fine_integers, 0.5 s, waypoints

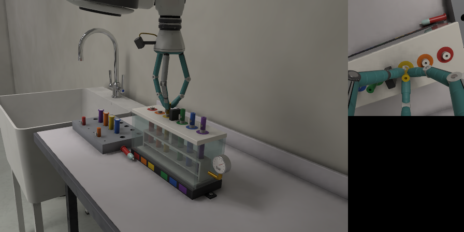R 522 -414 192, 3 -1 -100, 91 42 2, 7, tips 0 -10 198, 7 5 199, -9 5 198. Base. Camera -109 -895 411, 77 56 -30, 60 -80 5
52173,-41381,19174,16802,26196,114,679,0,-960,19826,746,476,19870,-949,543,19844,0,0,0

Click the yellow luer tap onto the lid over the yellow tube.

52162,-41310,17258,16809,26216,102,285,0,299,19381,-946,-512,19023,867,-451,19093,-8,7,-1
